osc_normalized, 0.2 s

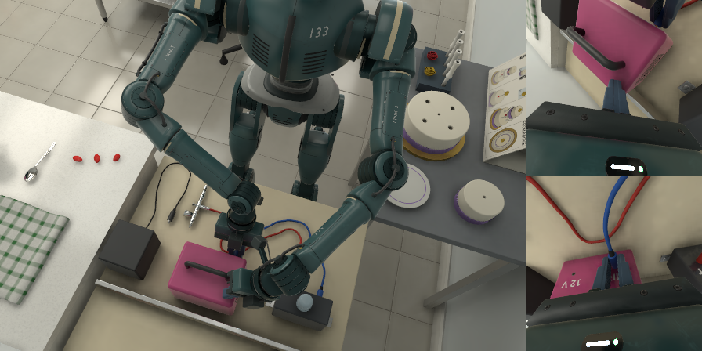R 523 -9 53, 34 -1 -94, 0 100 -1, 13. L 637 10 130, 15 -57 -81, -18 79 -59, 0. Base. Camera 828 100 1071, -47 -9 -88, -26 96 4

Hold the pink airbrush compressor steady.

[0.031, 0.002, 0.001, 0.001, -0.012, -0.002, 1.00, 0.000, 0.000, 0.000, 0.000, 0.000, 0.000, 1.00, 0.000, 0.000, 0.000]
